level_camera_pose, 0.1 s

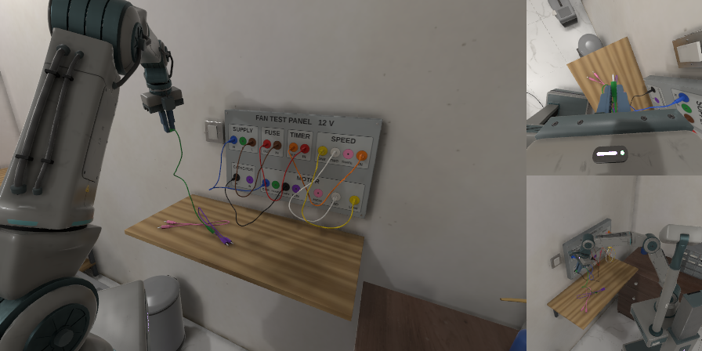R -309 129 815, -2 94 33, 70 -23 68, 9. Base. Camera 487, 1 34 94, 100 -2 0
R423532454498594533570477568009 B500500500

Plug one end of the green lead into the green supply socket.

R427516461504588547590476537000
